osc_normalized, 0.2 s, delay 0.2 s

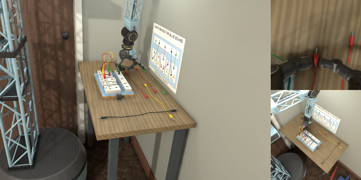R 595 123 28, 4 26 -96, 99 12 8, 14, tips 0 -20 158, 30 122 160, 0 18 160, -30 125 157. Camera 265 -1342 616, 24 86 -44, 97 -23 8

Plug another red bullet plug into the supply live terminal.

[0.008, -0.003, -0.022, 0.000, 0.000, 0.000, 0.82, 0.000, 0.000, 0.000, 0.000, 0.000, 0.000, 0.000, 0.000, 0.000, 0.000, 0.000, 0.000]
